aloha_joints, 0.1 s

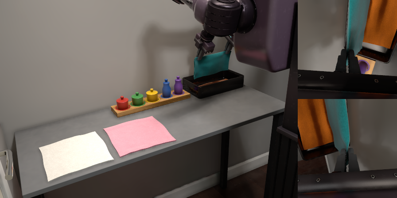R joints 110 50 -124 104 -51 -15 52, 583 -245 196, 48 -1 -88, 88 -1 48, 4. L joints 105 -4 -118 78 -61 -8 83, 585 -59 197, 48 0 -88, -88 1 -48, 4. Torso joints 794. Base. Camera -655 836 646, 83 -39 -41, -45 -89 -7
[1.836, -0.062, -2.066, 1.370, -1.060, -0.139, 1.450, 0.04, 1.916, 0.867, -2.171, 1.821, -0.892, -0.267, 0.903, 0.04, 0.794, 0.000, 0.000, 0.000]

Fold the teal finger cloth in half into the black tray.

[1.792, -0.089, -2.109, 1.282, -1.001, -0.188, 1.405, 0.04, 1.853, 0.833, -2.170, 1.740, -0.797, -0.312, 0.853, 0.04, 0.794, 0.000, 0.000, 0.000]
